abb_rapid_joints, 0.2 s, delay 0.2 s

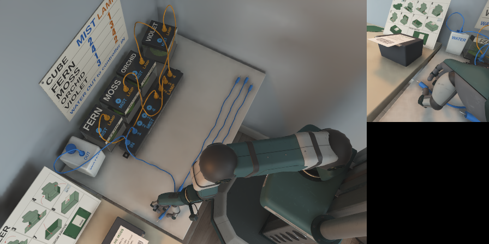R joints -46 68 118 -55 44, 382 378 16, -8 52 -85, 98 20 4, 13, tips 17 27 107, 18 67 108, 6 43 74. Torso joints 725. Base. Camera 253 469 1361, 19 -31 -93, -83 -56 2
MoveAbsJ [-45.6,68.5,117.6,-55.0,44.2], vmax, fine, tool0;
g_MoveTo 12.7;
Set_thumb [17.1,27.3,106.6];
Set_index [17.5,66.8,108.0];
Set_middle [6.5,43.3,74.0];
Set_torso [724.8];
Set_base [0.0,0.0,0.0];

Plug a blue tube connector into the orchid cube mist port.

MoveAbsJ [-45.9,72.1,114.3,-55.8,44.1], vmax, fine, tool0;
g_MoveTo 12.8;
Set_thumb [17.0,27.2,106.9];
Set_index [17.4,66.9,108.1];
Set_middle [6.5,43.3,74.1];
Set_base [0.1,0.0,0.0];
